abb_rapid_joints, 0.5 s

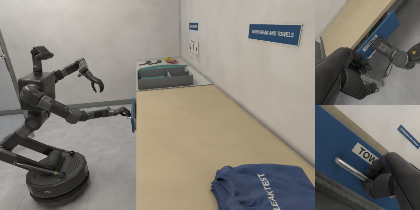R joints 64 5 -83 57 -39 -54 107, 726 9 692, 74 0 -67, 67 0 74, 0, tips 15 41 123, 23 48 124, 5 47 123, -12 46 120, -27 53 109. L joints 119 47 -97 126 68 -69 67, 475 103 913, 5 -2 -100, -94 34 -5, 30, tips 15 -25 124, 21 -69 125, 4 -69 125, -12 -69 121, -28 -71 109. Torso joints 167. Base. Camera 821 -1709 1458, 9 92 -37, 99 -12 -6
T_ROB_R: MoveAbsJ [64.2,4.8,-82.7,56.6,-39.0,-54.4,106.6], vmax, fine, tool0;
T_ROB_R: g_MoveTo 0.0;
T_ROB_R: Set_thumb [15.1,41.3,122.7];
T_ROB_R: Set_index [22.6,47.7,124.4];
T_ROB_R: Set_middle [4.7,46.9,122.8];
T_ROB_R: Set_ring [-11.7,45.7,120.1];
T_ROB_R: Set_little [-27.5,53.0,108.6];
T_ROB_L: MoveAbsJ [119.0,46.7,-96.5,126.3,67.8,-69.1,66.5], vmax, fine, tool0;
T_ROB_L: g_MoveTo 29.5;
T_ROB_L: Set_thumb [15.1,-24.8,124.3];
T_ROB_L: Set_index [20.6,-69.2,125.1];
T_ROB_L: Set_middle [3.7,-69.4,125.3];
T_ROB_L: Set_ring [-12.3,-69.3,121.4];
T_ROB_L: Set_little [-28.1,-70.9,109.4];
Set_torso [167.2];
Set_base [0.0,0.0,0.0];

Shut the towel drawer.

T_ROB_R: MoveAbsJ [65.8,1.6,-81.9,48.5,-40.0,-50.0,109.0], vmax, fine, tool0;
T_ROB_R: Set_thumb [21.3,67.1,110.8];
T_ROB_R: Set_index [19.3,34.5,118.6];
T_ROB_R: Set_middle [4.3,44.9,121.1];
T_ROB_R: Set_ring [-11.8,45.8,120.1];
T_ROB_R: Set_little [-27.1,51.8,108.4];
T_ROB_L: MoveAbsJ [118.9,46.7,-96.6,126.3,67.8,-69.1,66.6], vmax, fine, tool0;
T_ROB_L: Set_thumb [14.9,-24.9,124.3];
T_ROB_L: Set_index [20.8,-69.6,125.8];
T_ROB_L: Set_middle [3.7,-70.4,125.3];
T_ROB_L: Set_ring [-12.1,-69.8,121.3];
T_ROB_L: Set_little [-27.8,-70.8,109.5];
Set_base [-0.1,0.0,0.0];
